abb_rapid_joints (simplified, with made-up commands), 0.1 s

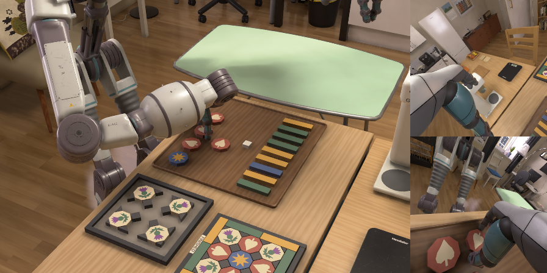R joints 74 21 -78 109 88 -88 -75, 398 104 25, 1 0 -100, -92 38 0, 42, tips 21 15 153, 21 101 155, 9 55 93. L joints 93 49 -31 106 58 -106 33, 740 325 499, 0 0 -100, -100 0 0, 119, tips 22 14 152, 30 -130 154, 6 -130 154. Torso joints 464. Camera 1594 -889 1135, -62 52 -59, 65 76 -1
T_ROB_R: MoveAbsJ [73.9,21.2,-78.2,109.1,88.2,-87.5,-74.7], v10, fine, tool0;
T_ROB_R: g_MoveTo 42.2;
T_ROB_R: Set_thumb [21.3,15.1,153.4];
T_ROB_R: Set_index [21.3,100.8,154.6];
T_ROB_R: Set_middle [8.8,54.7,92.5];
T_ROB_L: MoveAbsJ [93.2,48.5,-30.9,105.6,58.0,-105.5,33.4], v10, fine, tool0;
T_ROB_L: g_MoveTo 119.0;
T_ROB_L: Set_thumb [21.5,13.7,151.9];
T_ROB_L: Set_index [29.9,-129.6,153.6];
T_ROB_L: Set_middle [5.8,-130.1,154.5];
Set_torso [464.4];

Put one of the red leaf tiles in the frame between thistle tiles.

T_ROB_R: g_MoveTo 37.0;
T_ROB_R: Set_thumb [21.3,19.1,153.4];
T_ROB_R: Set_index [21.3,96.3,154.6];
T_ROB_R: Set_middle [8.8,54.6,92.3];
